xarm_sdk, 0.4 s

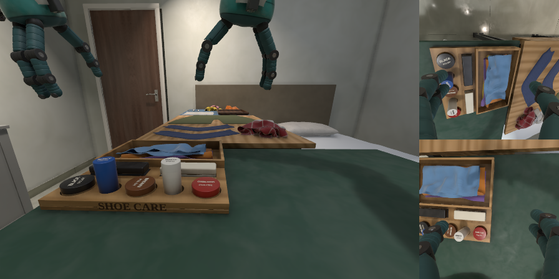R 535 -50 1025, 26 12 -96, 7 -99 -10, 121, tips 0 -70 145, 12 68 147, -12 68 146. L 535 271 1024, 34 -12 -93, 94 -2 35, 120, tips 0 69 145, 12 -68 146, -12 -68 146. Base. Head 0 15. Camera 193 0 986, 97 0 -26, 0 -100 0
right.set_servo_cartesian([535.5, -49.9, 1025.0, -174.1, -15.7, 2.6])
right.set_gripper_position(812)
right.move_thumb(0.0, -69.7, 145.4)
right.move_index(11.5, 67.9, 146.8)
right.move_middle(-11.5, 67.9, 146.4)
left.set_servo_cartesian([535.4, 270.8, 1023.6, 159.6, 5.9, 86.4])
left.set_gripper_position(807)
left.move_thumb(0.0, 69.1, 145.3)
left.move_index(11.5, -67.7, 146.4)
left.move_middle(-11.5, -67.8, 146.5)
base.move(0.0, 0.0, 0.0)
head.move(0.0, 15.0)

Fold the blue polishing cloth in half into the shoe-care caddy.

right.set_servo_cartesian([510.7, -71.3, 1042.6, -177.7, -18.1, 10.5])
right.set_gripper_position(809)
right.move_thumb(0.0, -69.6, 145.5)
right.move_index(11.5, 67.5, 146.7)
right.move_middle(-11.5, 67.7, 146.3)
left.set_servo_cartesian([511.3, 280.4, 1041.7, 157.4, 4.8, 84.6])
left.set_gripper_position(812)
left.move_thumb(0.0, 68.8, 145.1)
left.move_index(11.5, -68.1, 146.3)
left.move_middle(-11.5, -68.2, 146.4)
base.move(0.0, -0.2, 0.0)
